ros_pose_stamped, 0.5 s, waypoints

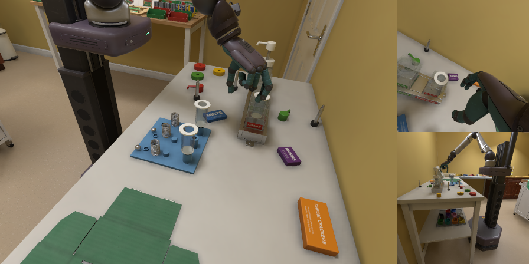R 574 -192 1027, 3 0 -100, 98 -21 3, 60, tips 15 9 124, 23 84 126, 6 85 125, -10 41 66, -21 39 59. Base. Camera 582 -708 1289, -18 76 -63, 96 28 7
pose: {position: {x: 0.5741, y: -0.1919, z: 1.0271}, orientation: {x: 0.778, y: 0.628, z: 0.012, w: 0.012}}
gripper: {position: 0.0604}
thumb: {thumb_x: 0.0150, thumb_y: 0.0089, thumb_z: 0.1242}
index: {index_x: 0.0234, index_y: 0.0840, index_z: 0.1257}
middle: {middle_x: 0.0064, middle_y: 0.0847, middle_z: 0.1252}
ring: {ring_x: -0.0098, ring_y: 0.0406, ring_z: 0.0656}
little: {little_x: -0.0210, little_y: 0.0393, little_z: 0.0594}
base: {forward: 0.0000, left: 0.0000, turn_left: 0.000}

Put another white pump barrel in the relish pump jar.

pose: {position: {x: 0.4695, y: -0.3240, z: 1.0150}, orientation: {x: 0.778, y: 0.628, z: 0.003, w: 0.004}}
gripper: {position: 0.0605}
thumb: {thumb_x: 0.0152, thumb_y: 0.0088, thumb_z: 0.1241}
middle: {middle_x: 0.0064, middle_y: 0.0845, middle_z: 0.1251}
ring: {ring_x: -0.0099, ring_y: 0.0406, ring_z: 0.0653}
little: {little_x: -0.0216, little_y: 0.0393, little_z: 0.0598}
base: {forward: -0.0002, left: 0.0002, turn_left: 0.000}
